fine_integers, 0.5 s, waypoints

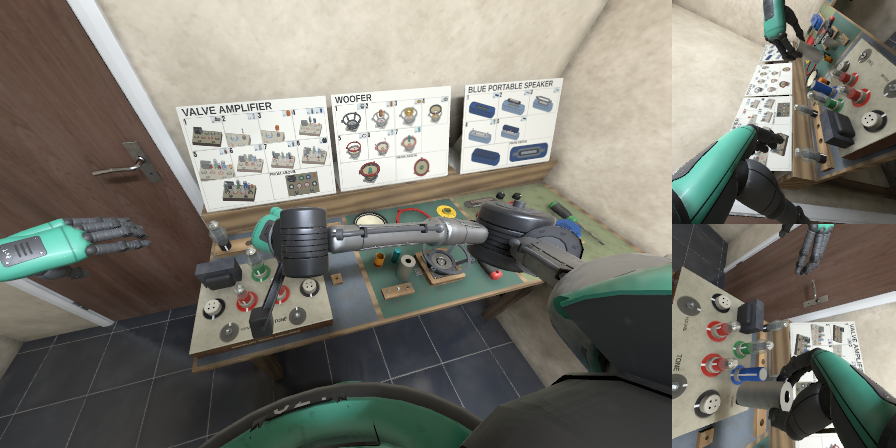R 372 3 237, 38 -32 -87, 65 76 0, 32, tips 16 25 124, 24 72 125, 6 71 125, -10 43 56, -22 42 51. L 432 335 240, 52 -7 -85, -28 93 -25, 96, tips 15 12 123, 21 -106 124, 4 -106 125, -13 -107 122, -28 -104 102. Base. Head -14 46. Camera 89 -17 602, 66 -17 -73, -25 -97 1
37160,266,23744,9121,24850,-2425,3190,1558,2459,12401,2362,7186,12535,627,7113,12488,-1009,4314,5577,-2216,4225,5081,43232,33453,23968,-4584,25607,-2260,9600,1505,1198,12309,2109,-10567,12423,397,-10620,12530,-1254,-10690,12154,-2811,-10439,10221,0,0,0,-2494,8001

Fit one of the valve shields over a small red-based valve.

37157,82,23750,9129,24858,-2398,1691,1837,5243,11414,2191,5627,12152,587,5717,11987,-1020,4337,5567,-2181,4225,5071,43229,33271,24029,-4577,25607,-2231,9600,1502,1195,12310,2112,-10562,12425,397,-10616,12531,-1257,-10692,12153,-2813,-10437,10222,0,5321,3,-2504,7982
